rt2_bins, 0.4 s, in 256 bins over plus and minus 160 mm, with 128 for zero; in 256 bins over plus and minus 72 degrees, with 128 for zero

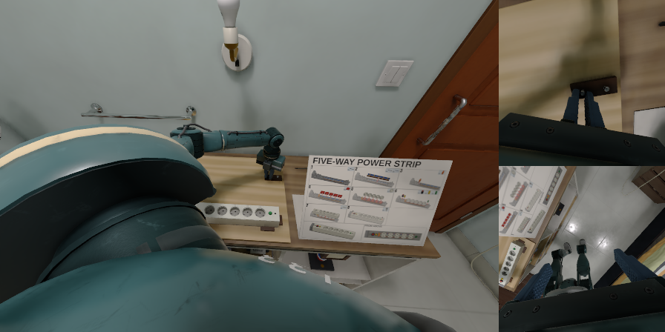R 367 -196 437, 0 0 -100, 0 -100 0, 110. L 496 375 37, 0 0 -100, 34 -94 0, 12. Base. Head 47 45. Camera 85 60 601, 48 52 -70, 73 -68 0

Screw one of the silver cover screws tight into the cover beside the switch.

0 128 128 128 128 128 128 0 128 128 132 128 128 128 255 128 128 128 128 128
